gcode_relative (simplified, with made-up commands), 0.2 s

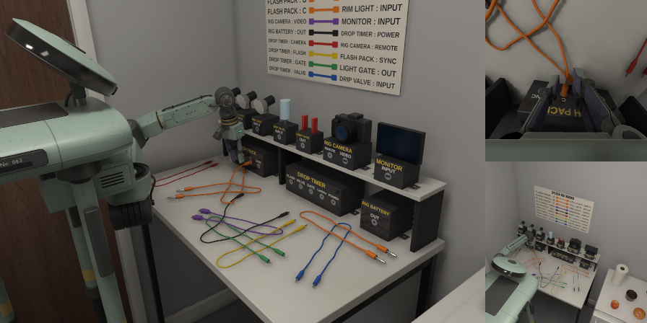R 722 219 82, 17 3 -98, -17 98 0, 23. Base. Camera -27 -970 630, 50 78 -37, 83 -56 -6

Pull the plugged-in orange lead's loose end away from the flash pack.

G91 G1 X-9.6 Y-20.2 Z-5.0 A-0.8 B3.9 C17.2 S18.4
